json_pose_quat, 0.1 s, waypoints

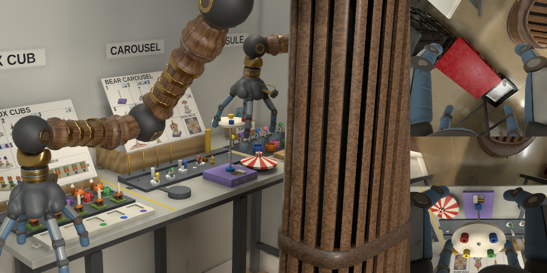R 493 -239 1019, 12 1 -99, 66 75 9, 181, tips 0 -95 180, 83 0 180, 4 106 180, -105 -4 180. L 249 653 901, 0 0 -100, 0 -100 0, 195, tips 0 110 179, 110 0 179, 0 -110 179, -110 0 179. Base. Camera -886 1140 1487, 73 -63 -25, -65 -76 0
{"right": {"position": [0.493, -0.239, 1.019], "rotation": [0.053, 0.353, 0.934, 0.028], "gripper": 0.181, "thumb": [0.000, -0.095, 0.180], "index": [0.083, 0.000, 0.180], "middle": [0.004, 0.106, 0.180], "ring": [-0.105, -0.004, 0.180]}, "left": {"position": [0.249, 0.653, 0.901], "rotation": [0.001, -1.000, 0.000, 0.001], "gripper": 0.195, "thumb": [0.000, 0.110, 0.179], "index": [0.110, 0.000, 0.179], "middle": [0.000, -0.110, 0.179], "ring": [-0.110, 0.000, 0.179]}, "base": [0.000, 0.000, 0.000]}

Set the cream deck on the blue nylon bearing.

{"right": {"position": [0.493, -0.239, 0.993], "rotation": [0.054, 0.354, 0.933, 0.028], "gripper": 0.166, "index": [0.084, 0.000, 0.180], "middle": [0.000, 0.100, 0.182], "ring": [-0.099, 0.000, 0.182]}, "left": {"position": [0.249, 0.653, 0.900]}}
